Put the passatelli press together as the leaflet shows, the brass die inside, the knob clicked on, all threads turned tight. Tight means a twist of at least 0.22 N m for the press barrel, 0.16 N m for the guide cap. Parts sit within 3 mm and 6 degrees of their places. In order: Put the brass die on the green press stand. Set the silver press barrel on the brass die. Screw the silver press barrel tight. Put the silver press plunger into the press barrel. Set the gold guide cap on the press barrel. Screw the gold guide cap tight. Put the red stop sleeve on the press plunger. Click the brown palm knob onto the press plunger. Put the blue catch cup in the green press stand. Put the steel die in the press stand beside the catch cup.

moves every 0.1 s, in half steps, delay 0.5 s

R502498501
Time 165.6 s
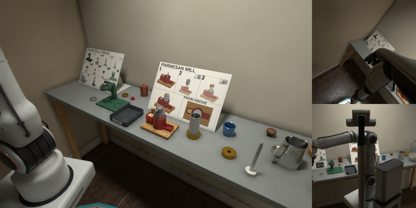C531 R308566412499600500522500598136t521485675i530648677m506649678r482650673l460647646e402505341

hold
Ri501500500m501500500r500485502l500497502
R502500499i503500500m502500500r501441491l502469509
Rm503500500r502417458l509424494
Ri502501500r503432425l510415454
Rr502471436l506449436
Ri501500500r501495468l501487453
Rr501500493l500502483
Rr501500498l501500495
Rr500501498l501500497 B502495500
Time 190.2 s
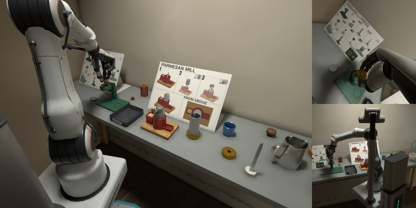C531 R418597491501600500525500597035t521539676i534595678m509596678r486561579l469560572e431506359

R501508498
R501508498
R501508498
R501508498
R501506498
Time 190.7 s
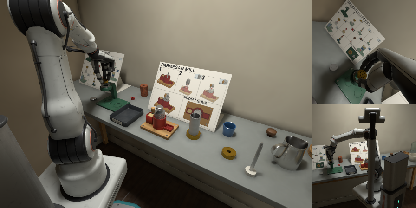C531 R418599491502600500525500597035t521539676i534595678m509596678r486561579l469560572e431506360

R501506498
R501506498
R503508497
R503508497
R501496498
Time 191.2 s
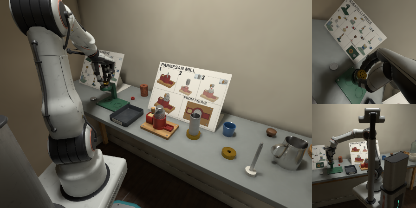C531 R417602491503600499525500597035t521539676i534595678m509596678r486561579l469560572e431507362

hold
hold
R503498497
hold
Rt500512497m499492497
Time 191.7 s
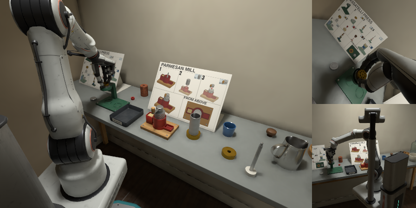C531 R417604491503600500525499597035t521539676i534595678m509595677r486561579l469560572e431507362

Rt500508498i500497499m500495498
Rt500502500i500499500m500499500
Rt500499500i500501500m501501500
Rt500499500i500502500m500502500
Rt500499500i500503500m500503500
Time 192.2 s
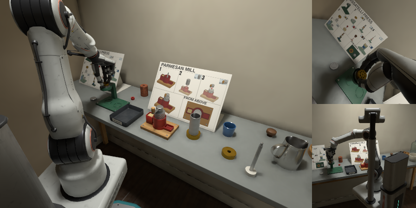C531 R417604491503600499525500597035t521539676i534595678m509596678r486561579l469560572e431507362

Rt500498500i500503500m500503500
Rt500493500i500507500m500506500r500499502l500499502
Rt500492500i500507500m500507500r500500505l501497507
Rr500498505l500498505
Rt500497500r500495506l501498507
